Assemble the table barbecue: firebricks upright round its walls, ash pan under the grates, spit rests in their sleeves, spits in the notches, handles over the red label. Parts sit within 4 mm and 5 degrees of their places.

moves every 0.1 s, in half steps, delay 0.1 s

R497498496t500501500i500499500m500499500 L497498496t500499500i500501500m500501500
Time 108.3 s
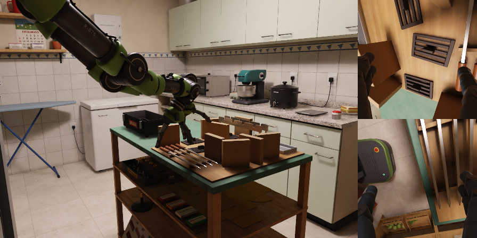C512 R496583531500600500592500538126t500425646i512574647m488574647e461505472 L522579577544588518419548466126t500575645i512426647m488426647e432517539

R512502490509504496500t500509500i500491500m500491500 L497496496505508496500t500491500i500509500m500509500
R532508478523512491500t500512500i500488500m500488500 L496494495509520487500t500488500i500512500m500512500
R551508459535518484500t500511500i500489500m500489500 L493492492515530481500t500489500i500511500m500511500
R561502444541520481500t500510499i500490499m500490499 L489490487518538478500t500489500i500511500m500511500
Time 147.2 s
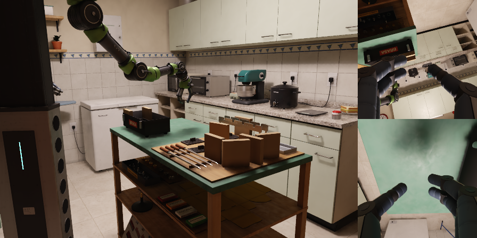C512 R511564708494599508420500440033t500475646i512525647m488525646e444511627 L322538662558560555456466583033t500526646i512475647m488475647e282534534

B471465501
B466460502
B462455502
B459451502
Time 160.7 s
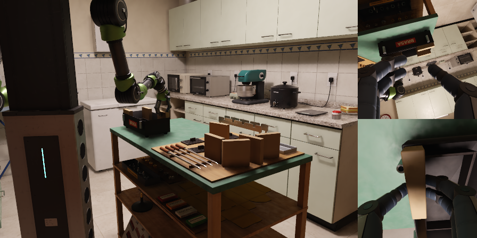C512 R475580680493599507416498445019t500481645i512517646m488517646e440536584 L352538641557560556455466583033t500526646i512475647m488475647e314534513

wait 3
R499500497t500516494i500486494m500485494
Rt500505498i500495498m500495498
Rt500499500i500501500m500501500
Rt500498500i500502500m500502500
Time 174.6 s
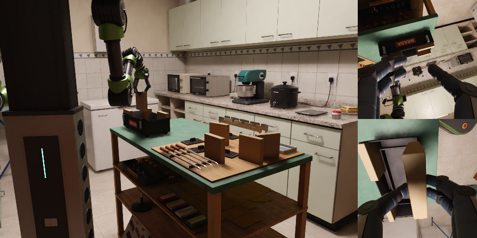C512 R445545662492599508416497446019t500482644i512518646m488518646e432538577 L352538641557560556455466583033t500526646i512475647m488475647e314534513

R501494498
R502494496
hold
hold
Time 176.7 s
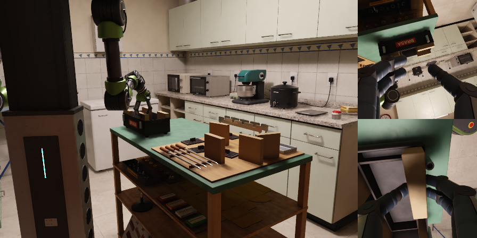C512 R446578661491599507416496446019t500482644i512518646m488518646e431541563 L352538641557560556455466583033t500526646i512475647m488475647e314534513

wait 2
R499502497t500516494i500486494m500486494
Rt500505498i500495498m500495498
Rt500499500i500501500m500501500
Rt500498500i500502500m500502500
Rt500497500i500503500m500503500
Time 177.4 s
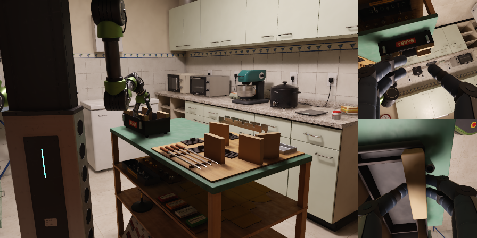C512 R445580660492599508416497446022t500480645i512519646m488519646e431541562 L352538641557560556455466583033t500526646i512475647m488475647e315534513

Rt500497500i500504500m500504500
Rt500497500i500503500m500503500
Rt500499500i500503500m500503500
Rt500499500
hold
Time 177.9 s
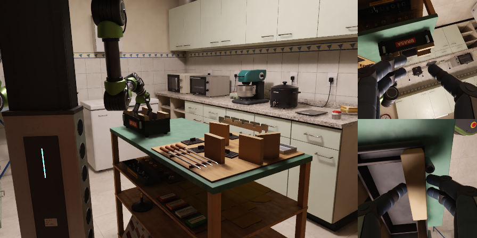C512 R445581660492599508416497446030t500476645i512523646m488523646e431541562 L352538641557560556455466583033t500526646i512475647m488475647e315534513

R501494498t500499500i500501500
R501482498m500501500
R501462498
R505428494500502500500
R516404486500506500500t500499501
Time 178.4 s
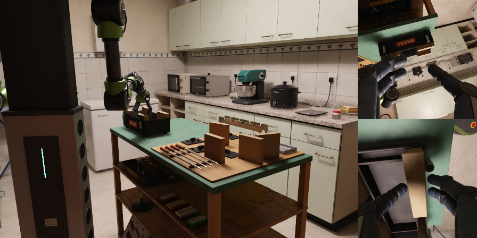C512 R445579660492599508416497446032t500475645i512524646m488524646e431541562 L352538641557560556455466583033t500526646i512475647m488475647e315534513

R545412465499516502500
R578438441499526502500
R604468421498536504500
R616486412498540504500
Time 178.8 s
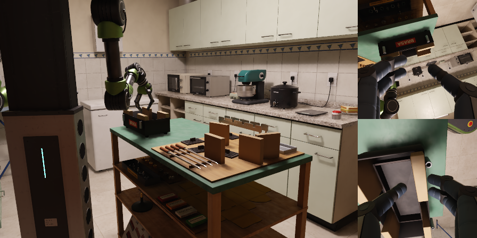C512 R451566657492599508412497452033t500474646i512524646m488525646e432541563 L352538641558560556455466583033t500526646i512475647m488475647e315534513

R621494410500542504500
R622498408498542504500
R622500408499544502500
R622500408499544502500
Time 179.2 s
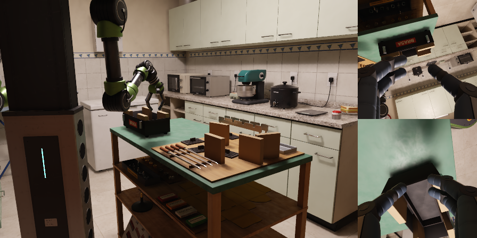C512 R469564643491599510404494472033t500474646i512524646m488525646e432541557 L352538641557560556455466583033t500526646i512475647m488475647e315534513

R622500408499544502500
R624500409499542502500
R624500409499542502500
R624500409501542503500
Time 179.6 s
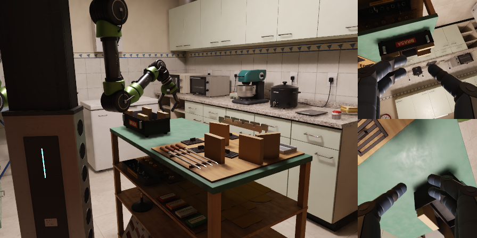C512 R488564629491599512400492495033t500474646i512524646m488525646e432541555 L352538641558560556455466583033t500526646i512475647m488475647e315534513

R624498409501544503500
R624500409501544503500
R624500409499544502500
R624500409499544502500
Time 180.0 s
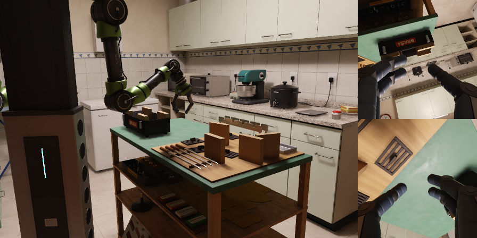C512 R507564615492599515402489518033t500474646i512524646m488525646e435541558 L352538641557560556455466583033t500526646i512475647m488475647e315534513

R624498409501544503500
R624498409501544503500
R624498409501542503500
R622500408501542503500
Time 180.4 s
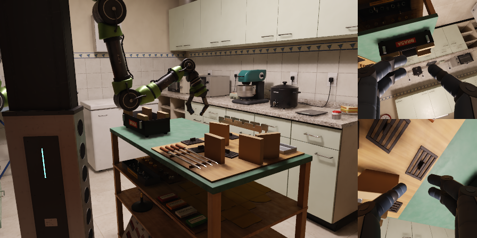C512 R527564601494598517409487540033t500474646i512524646m488525646e444540561 L352538641557560556455466583033t500526646i512475647m488475647e315534513

R622498408502542501500
R622498408502544501500
R622498408502544501500
R621498410502544501500
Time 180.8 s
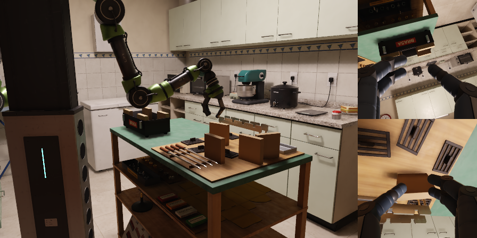C512 R546564587496598519421485560033t500474646i512524646m488525646e457537562 L352538641557560556455466583033t500526646i512475647m488475647e315534513

R621498410502542501500
R620496409502542501500
R620496409502542501500
R620496409503544499500
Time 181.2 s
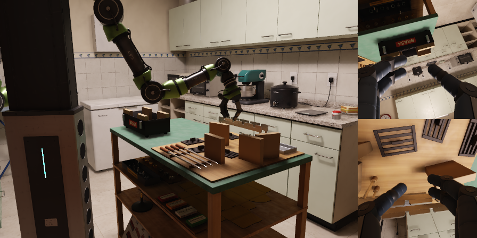C512 R566564573499598522437483576033t500474646i512524646m488525646e473531561 L352538641557560556455466583033t500526646i512475647m488475647e315534513

R620496409503544499500
R620498409503544499500
R620498409503544499500
R613498412503540499500
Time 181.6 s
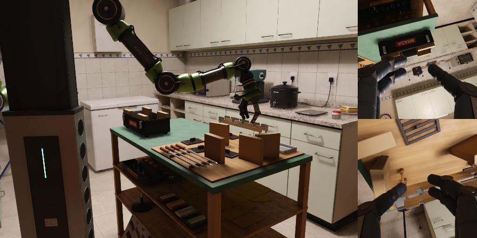C512 R585564559503597523457481588033t500474646i512524646m488525646e490520557 L352538640557560556455466583033t500526646i512475647m488475647e315534513

R582496437503530499500
hold
R516496486
R502496496
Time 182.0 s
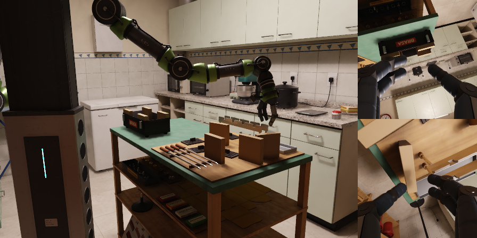C512 R600564548507597524474479594033t500474646i512524646m488525646e504506553 L352538640557560556455466583033t500526646i512475647m488475647e315534513

hold
hold
hold
hold
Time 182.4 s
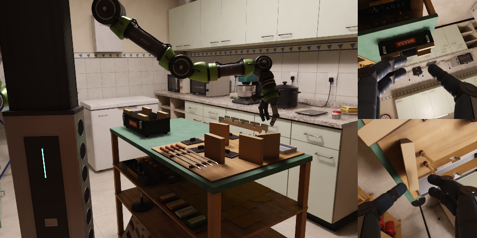C512 R600564547508597524475479594033t500474646i512524646m488525646e505505552 L352538640557560556455466583033t500526646i512475647m488475647e315534513

R497538501i500501500
R496576500
R493594501501498498500
R496586500
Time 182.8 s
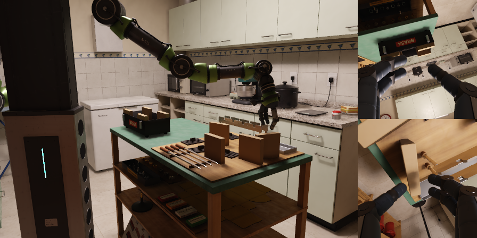C512 R600571547508597524474479594033t500474646i512525646m488525646e505505553 L352538640557560556455466583033t500526646i512475647m488475647e315534513

R496566500
R496550498
R496530498
hold
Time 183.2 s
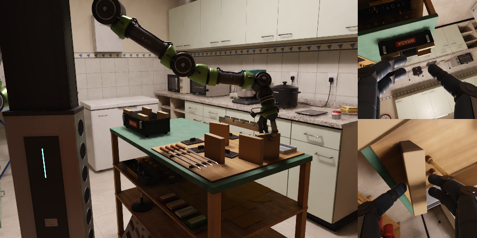C512 R600582547508597524474479594034t500474646i512525646m488525646e507503552 L352538640557560556455466583033t500526646i512475647m488475647e315534513

hold
R497500501
hold
hold
